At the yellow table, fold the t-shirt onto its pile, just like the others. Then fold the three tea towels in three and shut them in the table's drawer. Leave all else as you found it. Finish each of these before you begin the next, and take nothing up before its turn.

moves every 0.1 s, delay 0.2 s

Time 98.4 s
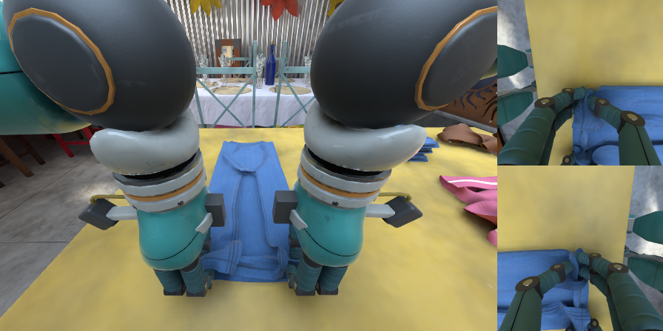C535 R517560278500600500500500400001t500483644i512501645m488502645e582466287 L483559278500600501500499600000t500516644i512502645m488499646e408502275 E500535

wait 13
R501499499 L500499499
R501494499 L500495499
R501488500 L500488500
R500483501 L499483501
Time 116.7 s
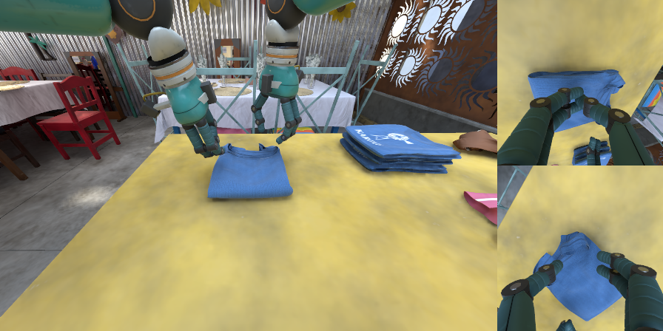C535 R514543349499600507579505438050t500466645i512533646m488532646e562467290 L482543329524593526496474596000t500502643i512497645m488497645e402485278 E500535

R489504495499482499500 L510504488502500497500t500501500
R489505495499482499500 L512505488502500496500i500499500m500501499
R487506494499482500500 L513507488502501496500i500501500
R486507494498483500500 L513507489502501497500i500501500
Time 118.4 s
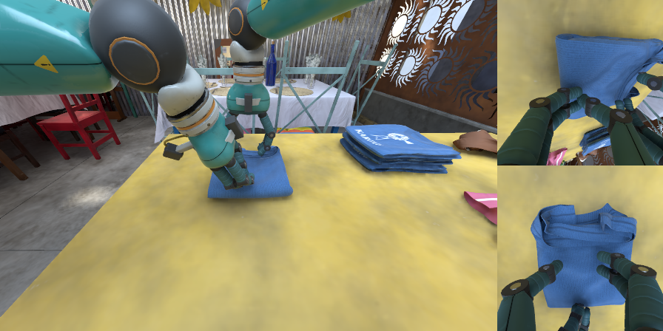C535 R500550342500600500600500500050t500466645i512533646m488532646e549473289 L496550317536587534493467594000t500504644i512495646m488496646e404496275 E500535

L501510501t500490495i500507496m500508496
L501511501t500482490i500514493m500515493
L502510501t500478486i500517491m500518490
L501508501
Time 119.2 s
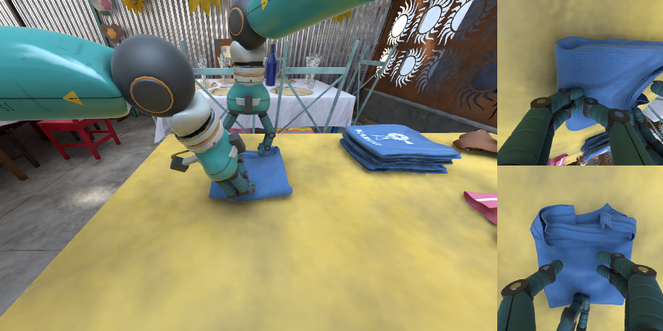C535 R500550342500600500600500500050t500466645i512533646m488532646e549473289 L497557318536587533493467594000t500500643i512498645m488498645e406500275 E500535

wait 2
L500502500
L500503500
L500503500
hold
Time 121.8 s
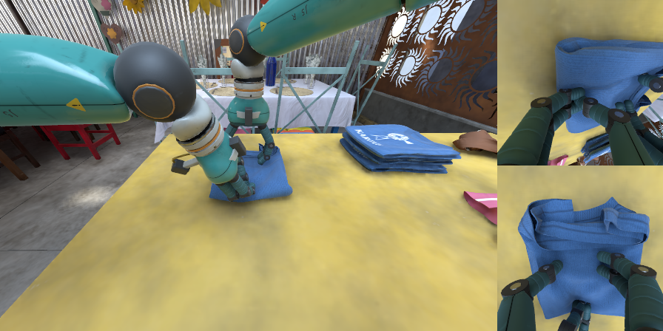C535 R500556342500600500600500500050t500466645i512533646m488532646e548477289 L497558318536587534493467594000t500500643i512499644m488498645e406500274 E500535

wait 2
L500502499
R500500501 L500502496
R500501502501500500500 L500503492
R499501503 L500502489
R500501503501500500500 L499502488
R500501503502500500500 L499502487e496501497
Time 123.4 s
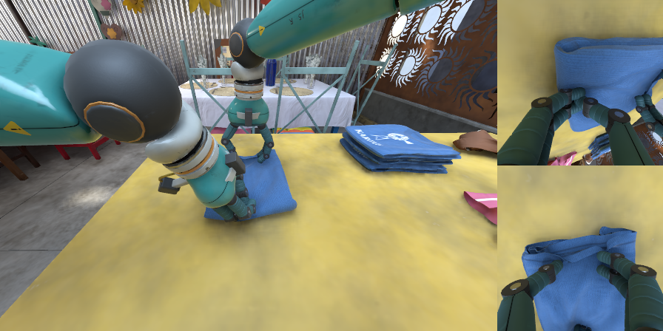C535 R500557345500600504600500500050t500466645i512533646m488532646e547478288 L497558305536587534493466594000t500500643i512499644m488498645e403503271 E500535

R499501502 L500502486
R500500502 L500502487
R500500502501500500500 L500502490
L500502493
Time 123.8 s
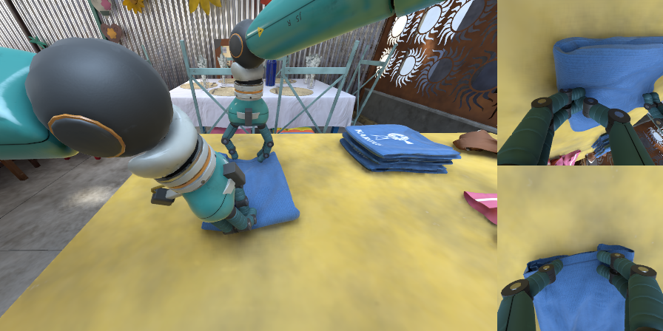C535 R500557346500600505600500500050t500466645i512533646m488532646e545478288 L497558300536587534493466594000t500500643i512499644m488498645e402505270 E500535

L500502496
hold
hold
R501495500500502500500t500503500i500497500m500498500 L499496499499500500500t500482489i500512494
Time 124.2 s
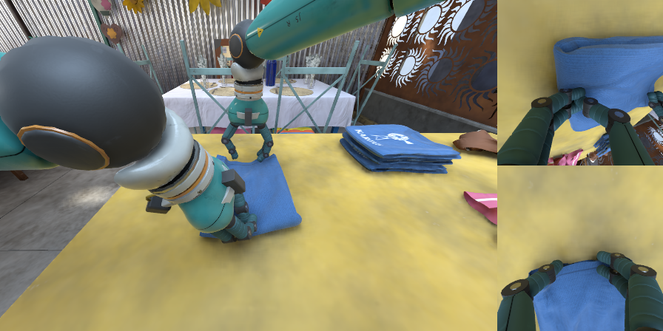C535 R500557346500600505600500500050t500466645i512533646m488532646e545478288 L497558297536587534493466594000t500500643i512500644m488498645e402505270 E500535

R502489500500505500500t500505500i500496500m500496500 L498489500498500501500t500493495i500503498m500506496
R503481501500508501500t500502500i500498500m500498500 L497481502497500503500t500514501i500485501m500486500e502481511
R504478500499510501500t500507499i500495499m500495499 L496475504495500504500t500529503i500475502m500475502e504476515
R505482500499514501500t500500501i500501500m500500501 L495480506495500505500i500478502m500478502
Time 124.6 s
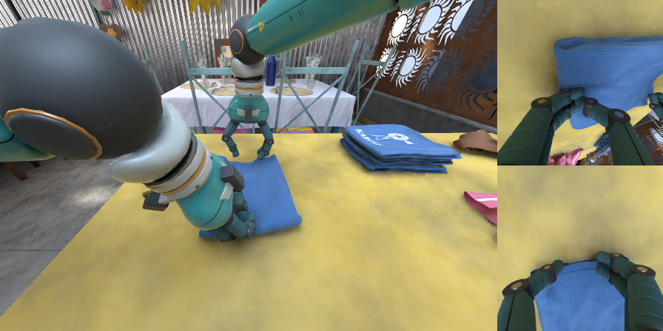C535 R500553347500600506600500493044t500469645i512530646m488530646e548475289 L496553297534588532494469595000t500503642i512496644m488496645e402501272 E500535

R505491499499517501500t500499500i500501500m500501500 L494489507495499506500t500519501i500483501m500482501
R506495499499518500500 L494494508495499505500t500508500m500491500
R506497499499518500500m500501500 L493497509495498504500
R505499498499519500500 L493498510495498504500
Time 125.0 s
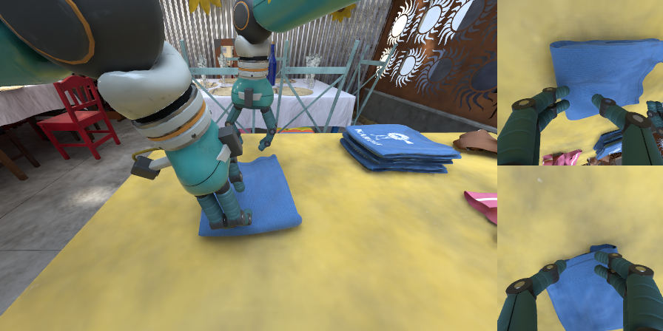C535 R502547347500600505596501473043t500470645i512530646m488530647e551471290 L494547300528593526495475597039t500529645i512473646m488473647e404494276 E500535

R505499498499519501500 L493498511495498505500
R506499497499518501500 L493498513496498505500
R506499497499518501500 L492499514496498504500
R506499496499518500500 L491500515496498504500
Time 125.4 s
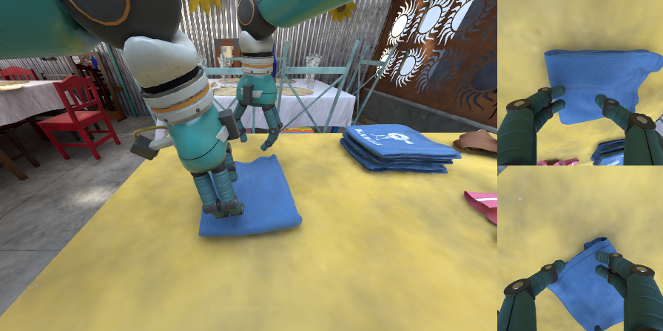C535 R505546346500600504585502447044t500469645i512530646m488530647e554470290 L491546304521596519494482598044t500531645i512470646m488470647e406491278 E500535

R505499496499518500500 L491499516496498505500
R506499496499519500500 L492499518495498505500
R507500495499519501500 L492499520495498504500
R507500495499518501500 L491500521496498504500
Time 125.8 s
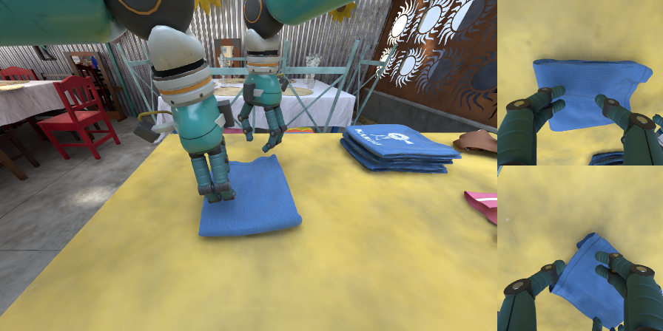C535 R508546344501600503564501423044t500469645i512530646m488530647e558469290 L486546312513598513491488599044t500531645i512470646m488470647e408488280 E500535

R506500495499518501500 L490500521496498505500
R505500494498518500500 L490500522496498505500
R507500493498518500500e507494499 L490500524496498504500
R507500493499518500500 L490500525496498504500
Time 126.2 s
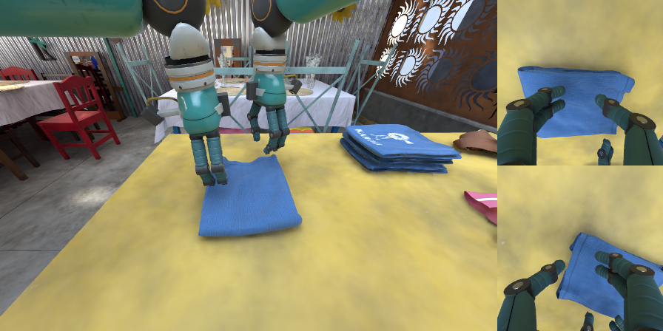C535 R510546341500600501541501409044t500469645i512530646m488530647e562468290 L482546321506600506489494599044t500531645i512470646m488470647e412486283 E500535

R506499494499517501500 L490500524496498504500
R505501495499513501500 L492501518497498503500
R503501497500508500500 L495500513499499502500
R501500498500504500500 L497500507
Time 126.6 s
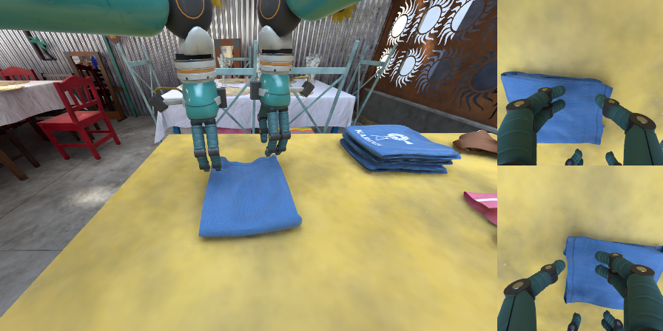C535 R513546339500600500518500402044t500469645i512530646m488530647e565466290 L478546330501600500486500599044t500531645i512470646m488470647e418484285 E500535

hold
L500500500500500500500
hold
Rt500498500i500502500m500502500 Lt500502500i500498500m500498500
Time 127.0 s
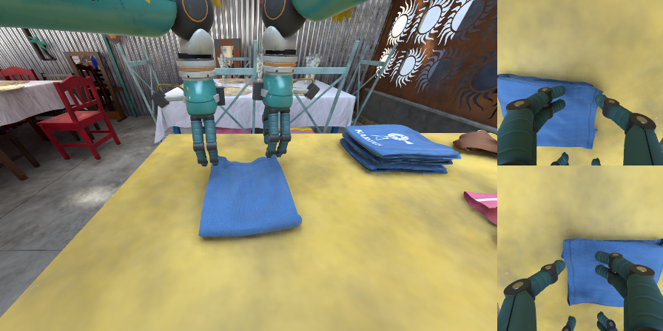C535 R513546338500600500514500401044t500469645i512530646m488530647e566466290 L477546332500600500486500599044t500531645i512470646m488470647e419484285 E500535

R499500501500497500500 L499500497500497500500
R499499502500494500500 L498500493500494500500i500498500
R497499503500490500500 L497499488500490500500
R495499503500486500500 L496499484500486500500
R494499503500484500500 L495499481500484500500
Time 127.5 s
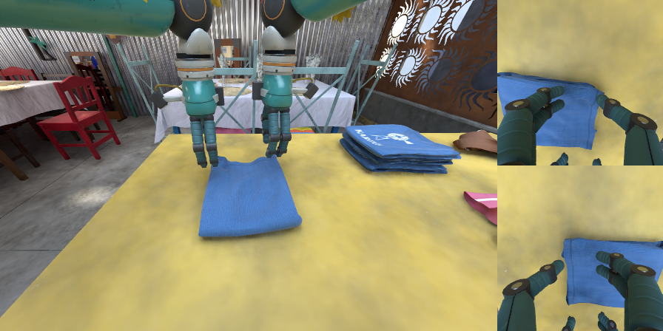C535 R513546339500600500520500402047t500467645i512531646m488532647e565466290 L477546330500600500480500598047t500533645i512469646m488469647e417484285 E500535

R493499502501483500500 L496499481500483500500
R493499502501483500500 L498499481499483500500
R492499502500483500500 L500500481499483500500
R491500500500483500500 L501500482500483501500
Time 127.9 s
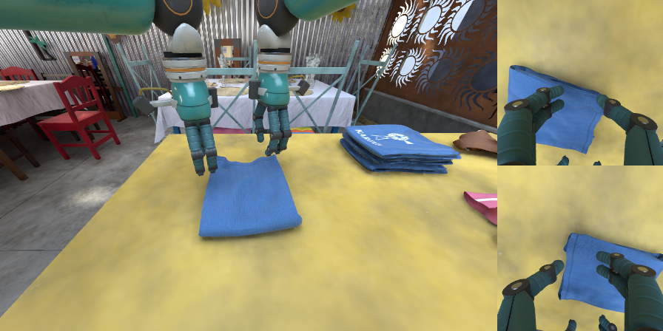C535 R510545340500600500546500411047t500467645i512532646m488532647e562467290 L475545321500600500454500589048t500533645i512468646m488469647e411485282 E500535

R490500499501483500500 L502500482500483501500
R489501498501483500500 L503500481499483500500
R486501497500483500500 L504500481499483500500
R485501497500483500500 L503501481500482500500
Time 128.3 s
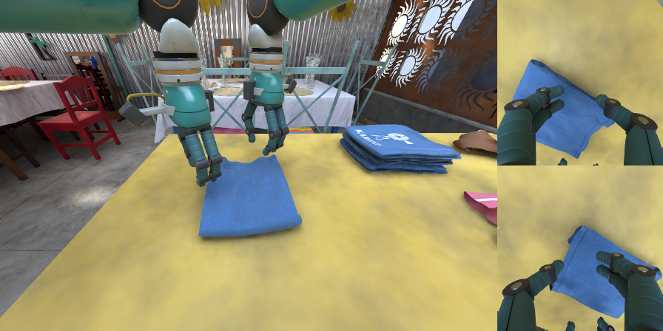C535 R505545340500600500567501426047t500467645i512532646m488532647e558468290 L476545313500600500433500574048t500533645i512468646m488469647e409487281 E500535

R484501498500483500500 L503501481500482500500
R484501497500483500500 L503501483500483500500
R484501497501483500500 L504501485500483500500
R484501497501483500500 L504502486500483500500
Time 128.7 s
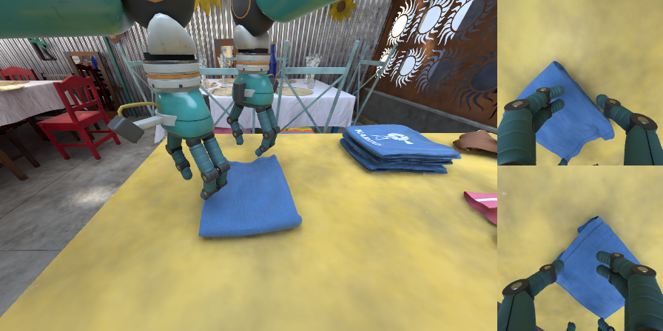C535 R500546339500600500582500443047t500467645i512532646m488532647e552469290 L477545306500600500418500557048t500533645i512468646m488469647e407490280 E500535

R484502497500483500500 L504502487499483500500
R485503496500483500500 L505502489499483500500
R485503495500483500500 L506503490500483500500
R485504493500483500500 L507504491500483500500
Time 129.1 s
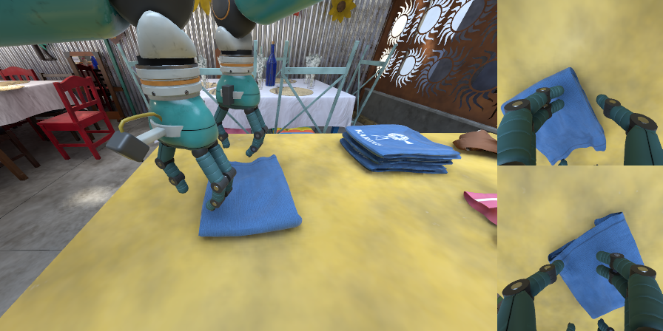C535 R493546337500600500594500466047t500467645i512532646m488532647e546470289 L479546300500600500406500534048t500533645i512468646m488468647e408492279 E500535

R485504493501484500500 L508504491500483500500
R486505492501484500500 L509504493500484500500
R487505492500485500500 L509504495500486500500e511523495
R489504494500488500500 L508504497500489500500e515538488
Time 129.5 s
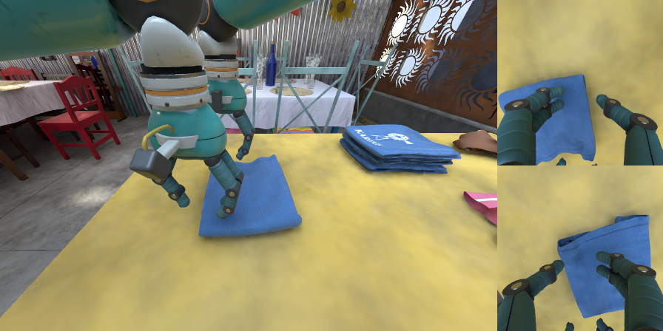C535 R486548335500600500600500491047t500467645i512532646m488532647e542472288 L482548296500600500400500508048t500533645i512468646m488469647e410496278 E500535

R493503496500492500500 L505503498500492500500e516540484
L502501499500495500500e510524489
R499500499500499500500 Le503508496
R500501500
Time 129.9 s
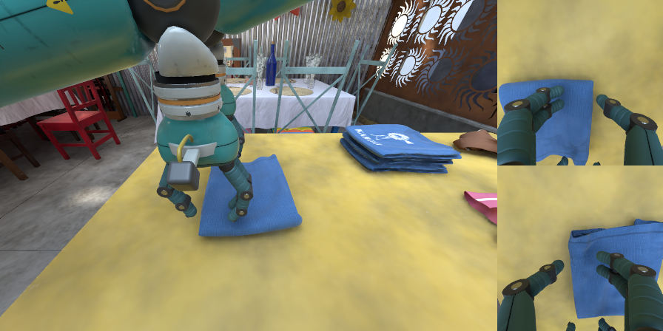C535 R482549332500600500600500507047t500467645i512532646m488532647e539473288 L485549295500600500400500493048t500533645i512468646m488468647e416510273 E500535

hold
hold
R501501500 L500501501500501500500
R502503501 L501503501500502500500
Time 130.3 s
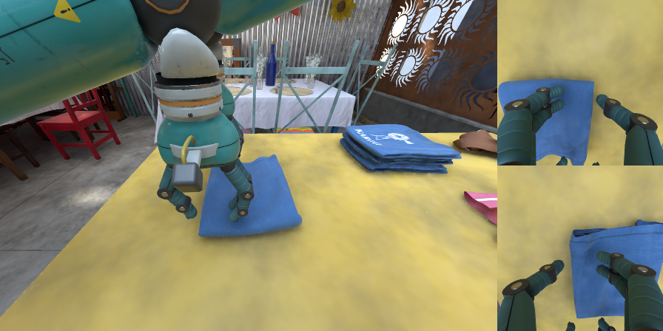C535 R482549332500600500600500507047t500467645i512532646m488532647e539473288 L485549295500600500400500492048t500533645i512468646m488468647e416510273 E500535

R504506502500501500500 L501505502500502500500
R505507502 L502507503500503500500
R506508502500501500500 L502507503500503500500
R506507502 L502507503500503500500
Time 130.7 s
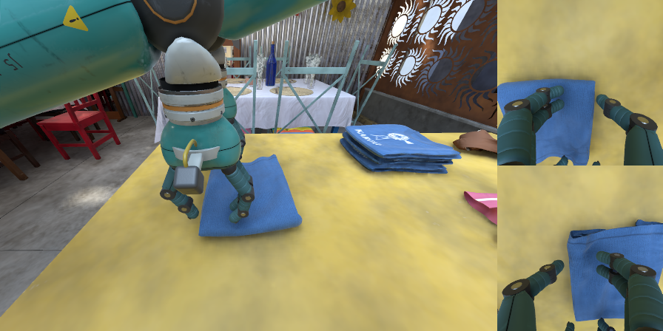C535 R484552333500600500600500506047t500467645i512532646m488532647e540474288 L485552296500600500400500496048t500533645i512468646m488468647e416510273 E500535

R504506501500501500500 L502505502500503500500
R503504501 L502504502
hold
R500501500
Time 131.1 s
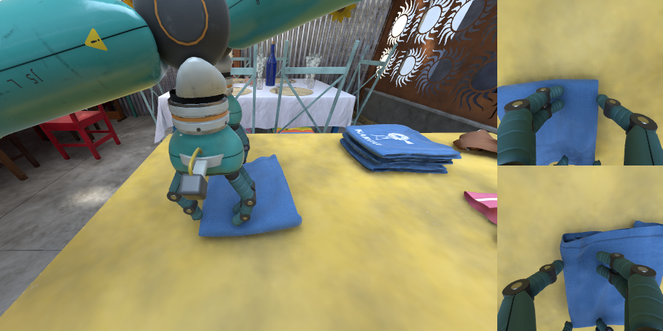C535 R485554333500600500600500505047t500467645i512532646m488532647e541475288 L486554297500600500400500499048t500533645i512468646m488468647e417511273 E500535

hold
hold
R500501500 L500502500
R500503500 L500504500
R500507500 L500506499
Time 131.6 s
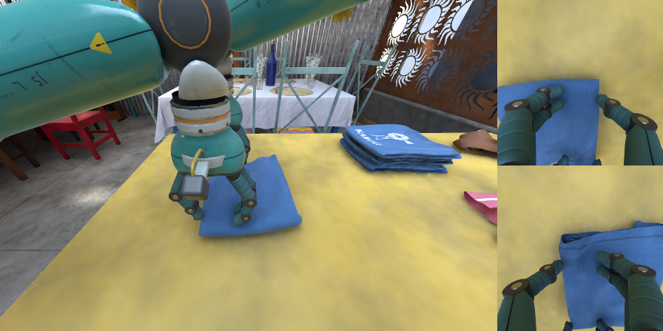C535 R485554333500600500600500505047t500467645i512532646m488532647e541476288 L486554297500600500400500499048t500533645i512468646m488468647e417511273 E500535

R500509500 L500508499
R500509500 L500509500
R500508500 L500509500
R500507500 L500507500
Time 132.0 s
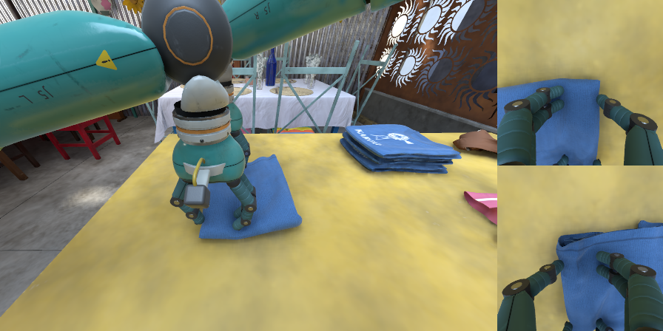C535 R485558333500600500600500505047t500467645i512532646m488532647e540478287 L486557297500600500400500500048t500533645i512468646m488469647e417512272 E500535

R500505500 L500506500m500499500
R500504500 Li500499501
L499505500500500501500m500497501
Li500498501
